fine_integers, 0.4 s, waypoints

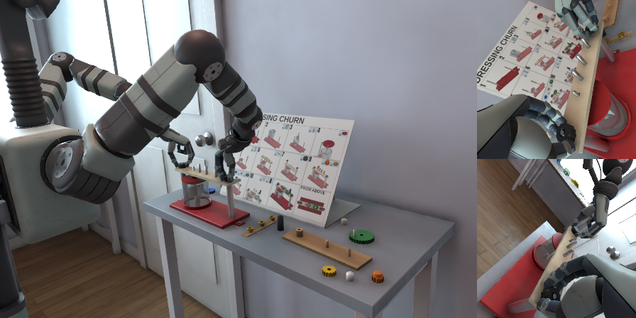R 468 -149 136, 0 0 -100, 11 99 0, 15, tips 14 24 104, 21 48 104, 5 55 104, -8 34 50. L 475 71 137, 0 0 -100, -81 58 0, 18, tips 12 -24 104, 20 -55 105, 4 -54 105, -8 -35 48. Base. Camera -184 -902 469, 66 70 -27, 72 -69 -7
46796,-14879,13556,-1695,-31332,-29,1545,1357,2365,10407,2084,4835,10446,451,5506,10431,-844,3404,5035,47525,7139,13695,14389,-27917,76,1846,1198,-2352,10385,1993,-5544,10521,413,-5371,10484,-831,-3509,4769,0,0,0

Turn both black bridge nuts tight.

46823,-14793,13649,-6635,-30712,-65,45,1620,5374,9034,1738,3477,9833,442,4072,9803,-844,3454,4834,47526,7139,13722,9725,-29823,192,241,1685,-5375,8986,1784,-3900,9921,424,-4090,9792,-828,-3510,4760,2,2,0
